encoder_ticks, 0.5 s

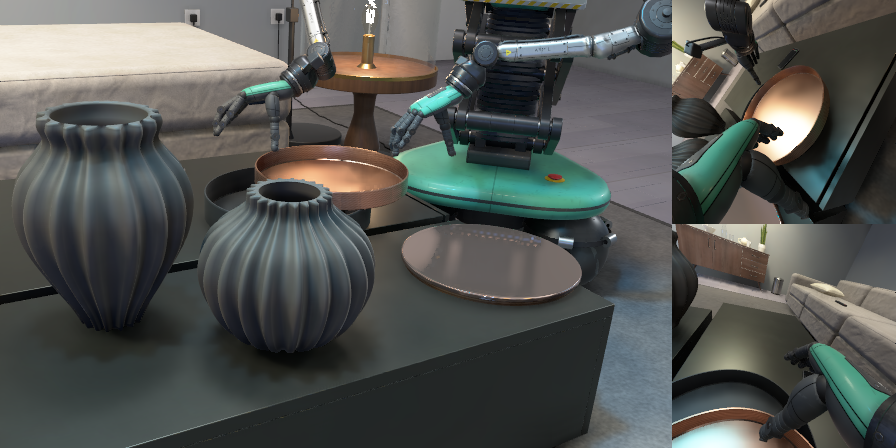R joints 23 65 -42 98 -15 -64 146, 507 -485 403, 44 -11 -89, 28 -93 25, 96, tips 15 -12 123, 21 105 124, 4 106 125, -12 107 122, -27 101 104. L joints 62 15 -90 94 18 -46 19, 389 -147 387, 8 2 -100, -32 95 0, 96, tips 15 13 123, 21 -105 124, 4 -107 125, -12 -107 122, -28 -101 104. Torso joints 24. Camera 1879 27 810, -90 -21 -37, -25 97 5
2312,2788,1571,3158,1873,1322,3713,96,15,-12,123,21,105,124,4,106,125,-12,107,122,-27,101,104,2752,2219,1021,3117,2249,1526,2260,96,15,13,123,21,-105,124,4,-107,125,-12,-107,122,-28,-101,104,24

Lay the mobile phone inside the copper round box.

2308,2799,1575,3172,1881,1317,3711,96,15,-11,123,21,106,124,4,106,125,-12,107,121,-28,104,102,2755,2221,1022,3126,2254,1517,2260,96,15,12,123,21,-105,124,4,-107,125,-12,-107,122,-28,-104,103,24
